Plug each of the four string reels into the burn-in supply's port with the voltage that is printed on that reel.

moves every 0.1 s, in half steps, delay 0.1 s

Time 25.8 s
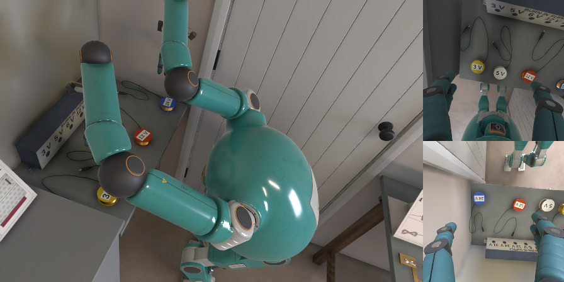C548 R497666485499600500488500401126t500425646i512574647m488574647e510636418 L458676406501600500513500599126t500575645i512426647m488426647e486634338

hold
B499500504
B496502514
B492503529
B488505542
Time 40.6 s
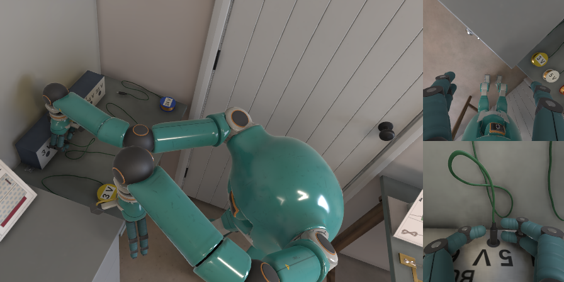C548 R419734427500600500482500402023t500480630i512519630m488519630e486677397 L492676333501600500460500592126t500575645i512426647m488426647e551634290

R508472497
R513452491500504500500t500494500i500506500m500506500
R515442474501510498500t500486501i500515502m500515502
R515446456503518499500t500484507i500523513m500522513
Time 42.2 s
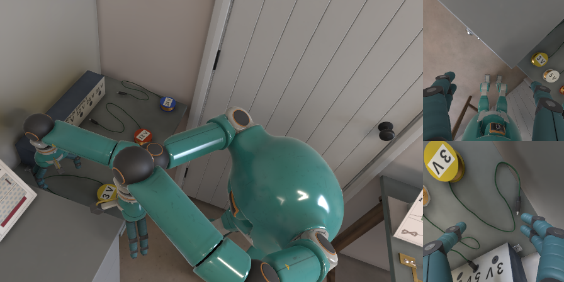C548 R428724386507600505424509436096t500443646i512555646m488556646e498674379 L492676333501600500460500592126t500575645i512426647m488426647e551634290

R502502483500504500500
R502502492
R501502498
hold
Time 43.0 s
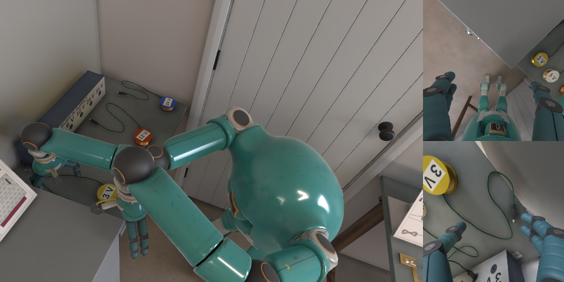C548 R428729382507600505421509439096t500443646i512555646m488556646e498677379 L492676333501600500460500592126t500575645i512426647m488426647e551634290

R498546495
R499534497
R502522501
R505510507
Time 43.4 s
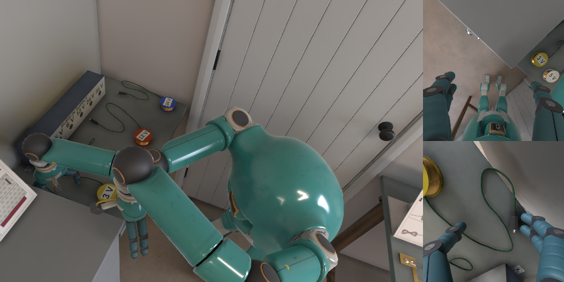C548 R428736382507600505422509439096t500443646i512555646m488556646e498681379 L492676333501600500460500592126t500575645i512426647m488426647e551634290

R509502513
R511498519
R513498520
R512500517
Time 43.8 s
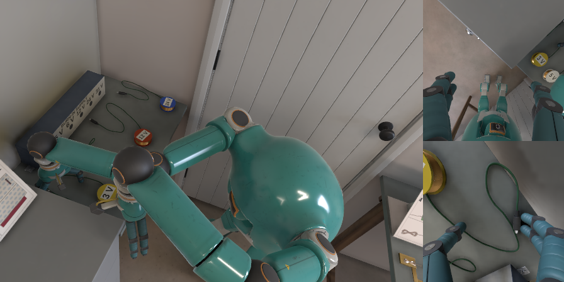C548 R430737385507600505422509439096t500443646i512556646m488556646e500681376 L492676333501600500460500592126t500575645i512426647m488426647e551634290

R509498513
R503492508
R500486500t500507500i500495500m500495500
R496480496498500504500t500515496i500487498m500487498
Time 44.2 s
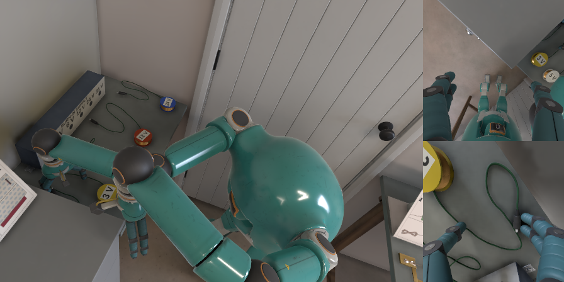C548 R431734387507600505422508439091t500446646i512554646m488554646e501680376 L492676333501600500460500592126t500575645i512426647m488426647e551634290

R493478492496500504500t500513497i500487498m500487498
R489480486496500504500i500487493m500486493
R485484481496500504500t500504498i500485486m500485486
R485488481497500505500t500507493i500488487m500488487
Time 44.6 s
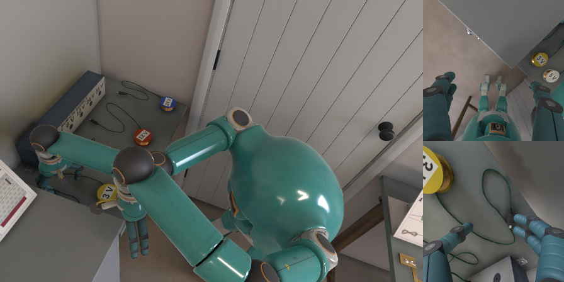C548 R429731384503600502421504438063t500457643i512537640m488537639e500678376 L492676333501600500460500592126t500575645i512426647m488426647e551634290

R486494482497500505500t500513487i500490491m500490491
R488498483496500503500i500491497m500491497
R490500488496500503500t500507492i500489499m500489499
R493500492t500504498i500495500m500495500
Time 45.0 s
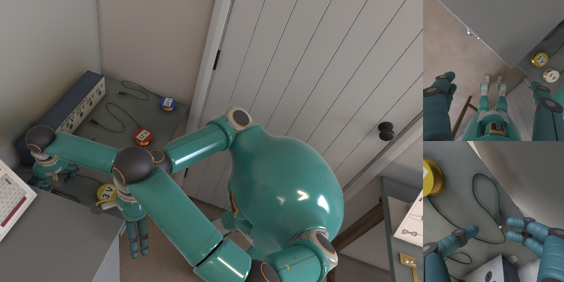C548 R426730380500600500421500438035t500471629i512523631m488523631e500677377 L492676333501600500460500592126t500575645i512426647m488426647e551634290

R495500493t500503500i500495500m500495500
R496500496t500506501i500497500m500497500
R496500496t500506500
Rt500505500
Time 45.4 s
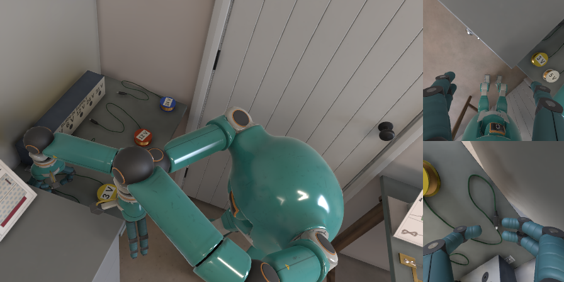C548 R425730379500600500421500438027t500475630i512520631m488520631e499677378 L492676333501600500460500592126t500575645i512426647m488426647e551634290

R498498499t500504500i500499500
Rt500500499i500499499m500499499
Rt500503498i500496499m500496499
Rt500501499i500499500m500499500
Rt500504499i500497499m500497499
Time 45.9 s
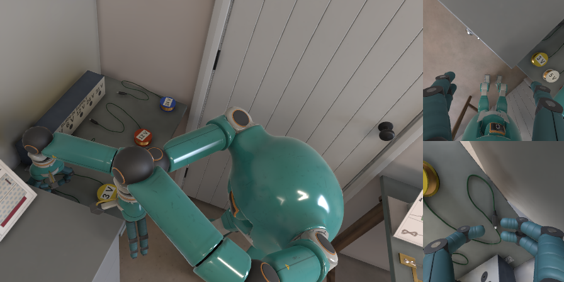C548 R425729379500600500421500438021t500479629i512517630m488517630e499677378 L492676333501600500460500592126t500575645i512426647m488426647e551634290

R501504498t500503501i500499501m500499501
R499518497t500501500i500499500m500499500
R497534496t500504499i500496499m500496499
R497542496t500501500i500499500m500499500
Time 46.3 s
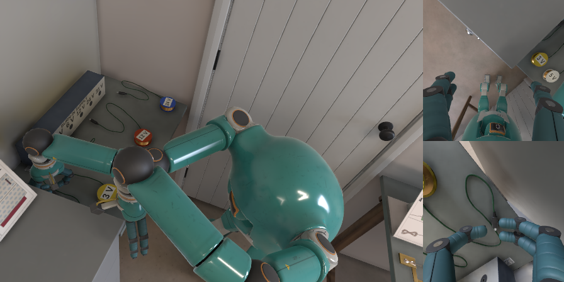C548 R424733378500600500421500438017t500482629i512516630m488516630e498679378 L492676333501600500460500592126t500575645i512426647m488426647e551634290

R497546496t500504499i500497499m500497499
R499540497t500500501i500501501m500502501
R500528500
R500518500502500501500i500502501m500502501
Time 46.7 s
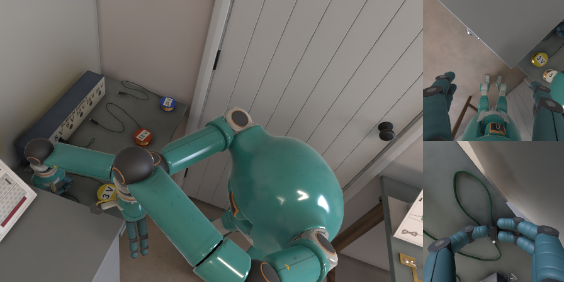C548 R424742378500600500421500438014t500484629i512514630m488515630e498684378 L492676333501600500460500592126t500575645i512426647m488426647e551634290

R500510500
hold
Rt500504501i500496500m500496500
Rt500505501i500495500m500495500
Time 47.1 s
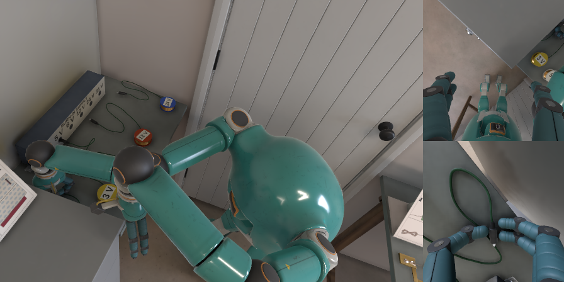C548 R424742378500600501421500438014t500484629i512515631m488515631e498684378 L492676333501600500460500592126t500575645i512426647m488426647e551634290

Rt500502501i500495500
Rt500498501i500495500m500495500
Ri500495500m500501500
Ri500495500m500501500
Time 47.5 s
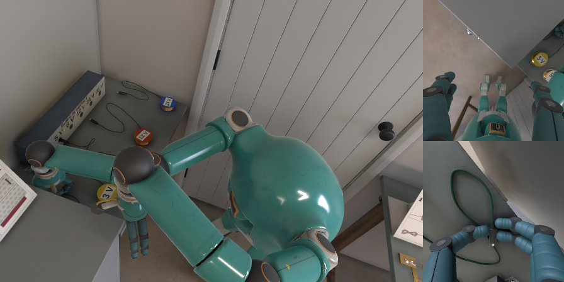C548 R424742378500600501421500438008t500485629i512509631m488511631e498684378 L492676333501600500460500592126t500575645i512426647m488426647e551634290

Rt500500501i500499500m500499500
Rt500505498i500496498m500494498
Rt500511495i500492495m500489495
Rt500515491i500488492m500486492
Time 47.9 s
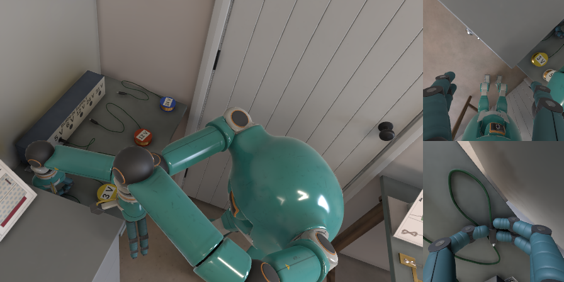C548 R424742378500600501421500438006t500486628i512507630m488510630e498684378 L492676333501600500460500592126t500575645i512426647m488426647e551634290

hold
R500496500t500514492
R501486498
R503474499
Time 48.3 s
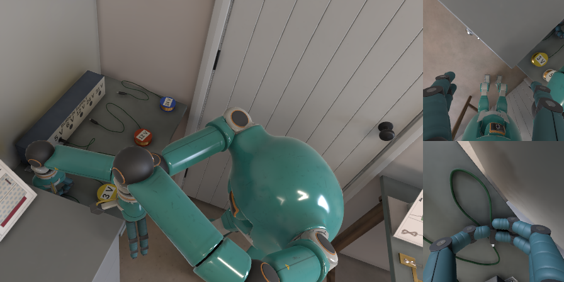C548 R424741378500600501421500438004t500487628i512506630m488509630e498684378 L492676333501600500460500592126t500575645i512426647m488426647e551634290

R503468499m500487493
R502476501
R500486500
R500492500
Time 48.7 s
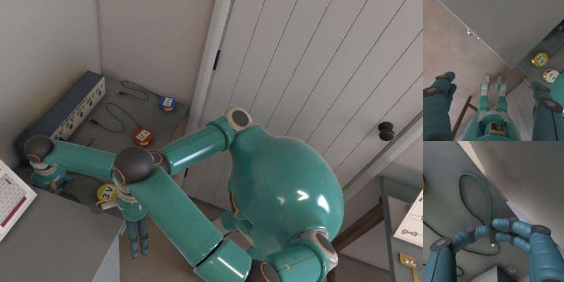C548 R425736378500600501421500438004t500487628i512506630m488509631e499681378 L492676333501600500460500592126t500575645i512426647m488426647e551634290

hold
R500498500
hold
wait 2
R500500513500492500500e500492500
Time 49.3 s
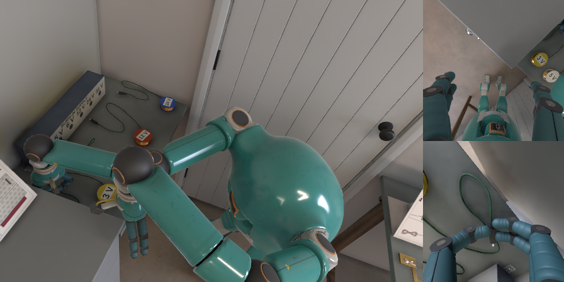C548 R425736378500600501421500438004t500487628i512506630m488509631e499681378 L492676333501600500460500592126t500575645i512426647m488426647e551634290

R501498530500484500500
R502496541500476500500
R502498550500470500500
R502498555500466500500
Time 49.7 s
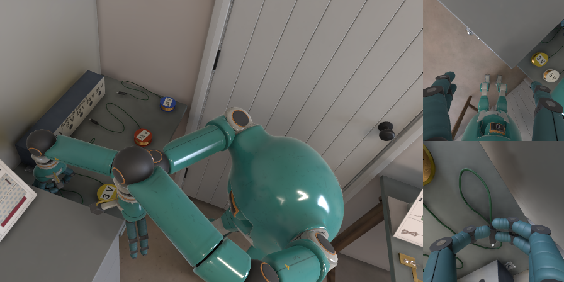C548 R425735385500600500431500428004t500487628i512506630m488509631e499679378 L492676333501600500460500592126t500575645i512426647m488426647e551634290

R501498556500464500500
R501498556500464500500
R502498555500466500500
R498498553500468500500
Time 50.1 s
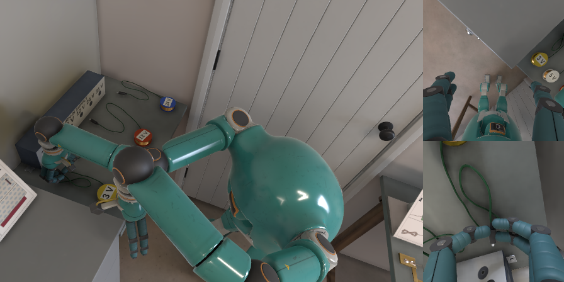C548 R425735397499600500452500412004t500487628i512506630m488509631e497679380 L492676333501600500460500592126t500575645i512426647m488426647e551634290

R493498550500468500500
R485498539500472500500
R480498526500480500500
R479500516500488500500
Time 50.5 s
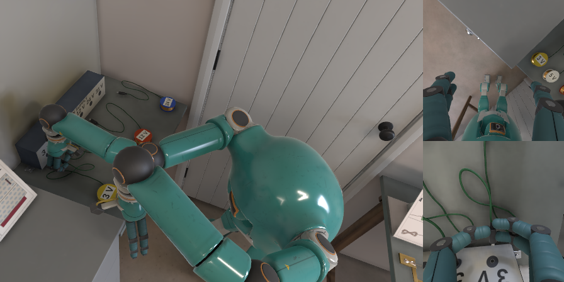C548 R423734407499600500473499404004t500487628i512506630m488509631e493679385 L492676333501600500460500592126t500575645i512426647m488426647e551634290

R479500510500494500500
R485500504
R490500502
hold
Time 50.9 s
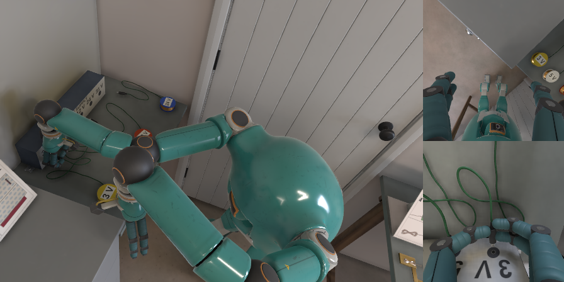C548 R419734408500600500477500403004t500487628i512506630m488509631e490679389 L492676333501600500460500592126t500575645i512426647m488426647e551634290

hold
hold
R498500499
R495498502
R491498505
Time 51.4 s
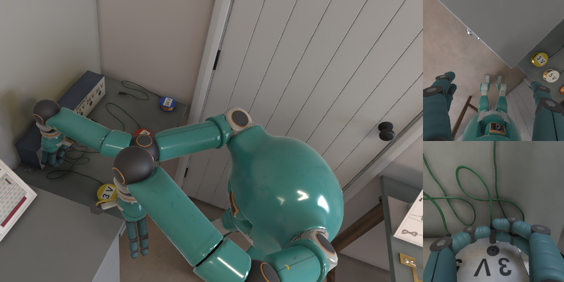C548 R418734409499600500477499403004t500487628i512506630m488509631e490679390 L492676333501600500460500592126t500575645i512426647m488426647e551634290

R489500504
R490500502
R492500503
R492500503
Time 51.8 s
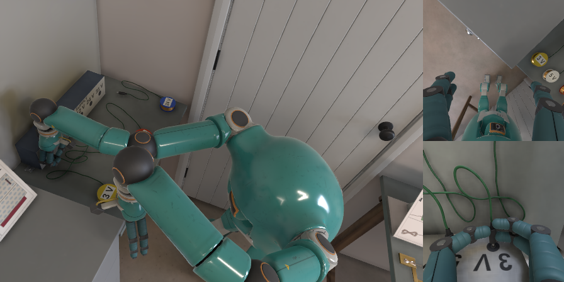C548 R416734409500600500477500403004t500487628i512506630m488509631e488679392 L492676333501600500460500592126t500575645i512426647m488426647e551634290

R490500502
R487500503
R487500505
R487500505
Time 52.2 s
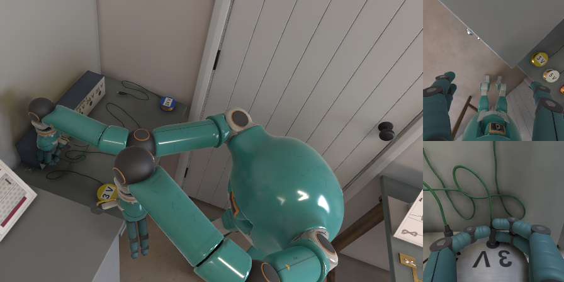C548 R414734409500600500477500403004t500487628i512507630m488509631e487679395 L493676333501600500460500592126t500575645i512426647m488426647e551634290

R487500505
R487500505
R484500505
R482500505
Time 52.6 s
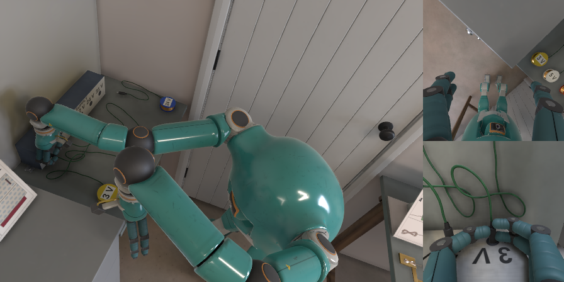C548 R414734410500600500477500403004t500487628i512506630m488509631e486679397 L493676333500600500460500592126t500575645i512426647m488426647e551634290

hold
hold
R492502503
R497502501
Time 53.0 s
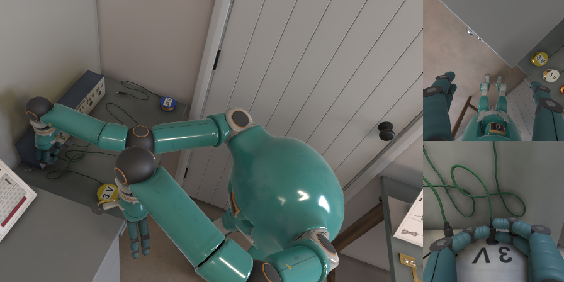C548 R414734410500600500477500403004t500487628i512506630m488509631e486679396 L493676333500600500460500592126t500575645i512426647m488426647e551634290

R500502500
R503500499500498500500
R503500499
hold
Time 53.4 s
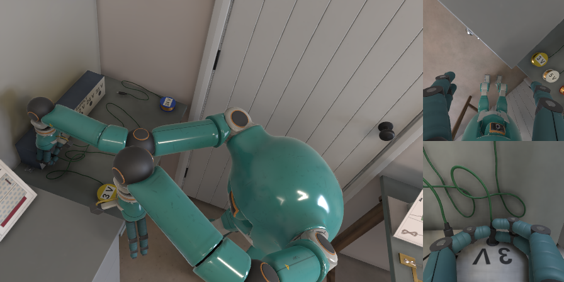C548 R414734410499600500477499403004t500487628i512506630m488509631e487679395 L492676333501600500460500592126t500575645i512426647m488426647e551634290

hold
R503502499t500512493i500490495m500489494
Rt500505497i500499498m500497497
Rt500496500i500508500m500506499
Rt500493501i500511500m500509500
Rt500492501i500512500m500509500
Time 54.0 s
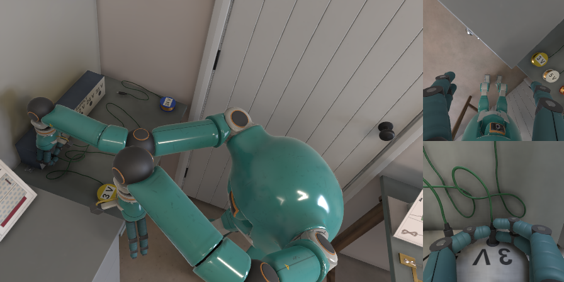C548 R414734410499600500477499403011t500484628i512512630m488513630e487679394 L492676333501600500460500592126t500575645i512426647m488426647e551634290

Rt500495502i500507501
Rt500498501m500502501
hold
R504488502t500501500m500499500
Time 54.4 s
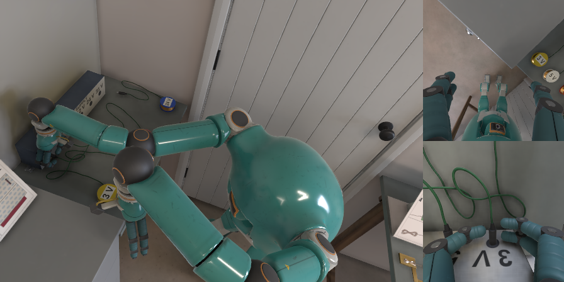C548 R414734410499600500477499403022t500480630i512519631m488519631e487679394 L492676333501600500460500592126t500575645i512426647m488426647e551634290

R510468503
R518460522500504500500
R527472558500510500500
R534486584500512500500
